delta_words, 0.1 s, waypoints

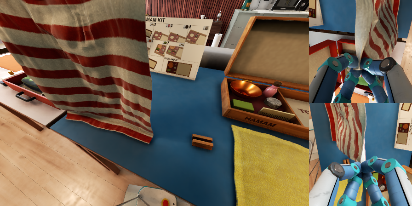R -44 -101 165, 1 93 36, 92 -15 36, 0, tips 0 -4 122, 9 0 119, 0 6 124, -4 0 127. L -266 -73 259, 14 93 33, 39 25 -88, 0, tips 0 8 122, 10 0 122, 0 -5 125, -11 0 120. Base. Head 8 45. Camera 320, 0 71 71, 100 0 0

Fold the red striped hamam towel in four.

R right 40 down 100 away 93 tipaway 5 tipright 1t500530471i467500467m500458449r551500441 L right 39 down 100 away 94 tipaway 5 tipright 2t500469472i458500456m500542446r535500467 B500500500 E499500
